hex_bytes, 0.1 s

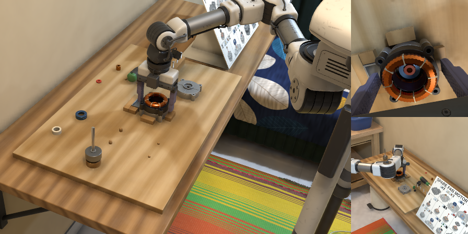R 19 840 1175, 0 100 0, 92 0 -40, 92. Base. Camera 898, 6 60 80, 100 -9 0

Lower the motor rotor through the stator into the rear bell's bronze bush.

8008007868008008002AB800800800
